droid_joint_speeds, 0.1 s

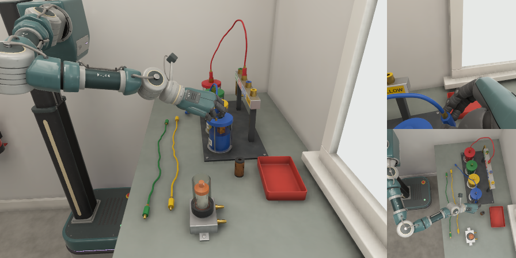R joints 61 79 -78 101 38 -21 96, 606 -344 997, 43 50 -76, 86 -49 16, 10, tips 15 35 124, 24 61 125, 6 61 125, -10 43 56, -22 42 51. Torso joints 748. Base. Camera 539 -1080 1356, 0 87 -49, 100 -2 -5

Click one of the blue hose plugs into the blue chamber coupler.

[-0.68, -0.26, 0.66, 0.20, -1.30, -0.54, 1.94, 1.00, 0.000, 0.000, 0.000, 0.000, 0.000, 0.000, 0.000, 0.000, 0.000, 0.000, 0.000, 0.000, 0.000, 0.000, 0.000, 0.000, 0.000, 0.000, 0.00]
